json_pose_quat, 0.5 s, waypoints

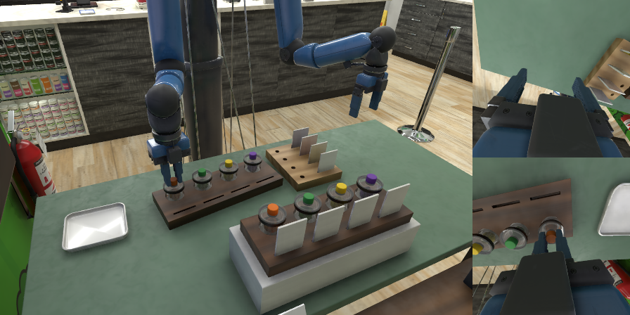R 366 -361 947, 0 0 -100, -6 -100 0, 20. L 455 296 1012, 0 0 -100, 0 -100 0, 94. Base. Camera 1001 -597 1466, -68 47 -56, 56 83 1
{"right": {"position": [0.366, -0.361, 0.947], "rotation": [0.002, 0.999, -0.032, 0.000], "gripper": 0.020}, "left": {"position": [0.455, 0.296, 1.012], "rotation": [0.000, -1.000, 0.000, 0.000], "gripper": 0.094}, "base": [0.000, 0.000, 0.000]}

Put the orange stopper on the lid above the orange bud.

{"right": {"position": [0.365, -0.361, 0.942], "rotation": [0.000, 1.000, -0.030, 0.000], "gripper": 0.000}}
